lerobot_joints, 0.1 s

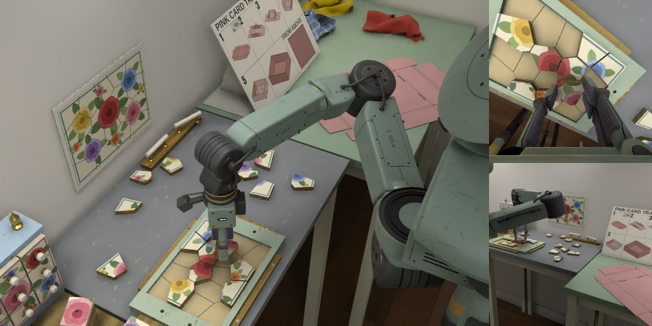R joints 62 108 -78 128 -69 88 36, 584 39 59, 0 0 -100, 54 -84 0, 44. Torso joints 568. Base. Camera 176 680 976, 36 -65 -67, -88 -48 -1
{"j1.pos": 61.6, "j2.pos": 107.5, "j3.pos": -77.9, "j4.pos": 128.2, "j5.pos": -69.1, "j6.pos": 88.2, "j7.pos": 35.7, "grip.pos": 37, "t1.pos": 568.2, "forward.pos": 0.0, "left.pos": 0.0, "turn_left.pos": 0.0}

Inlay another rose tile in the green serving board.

{"j1.pos": 62.0, "j2.pos": 108.9, "j3.pos": -78.6, "j4.pos": 129.3, "j5.pos": -68.1, "j6.pos": 86.8, "j7.pos": 47.6, "grip.pos": 33, "t1.pos": 568.2, "forward.pos": -0.1, "left.pos": -0.1, "turn_left.pos": 0.0}
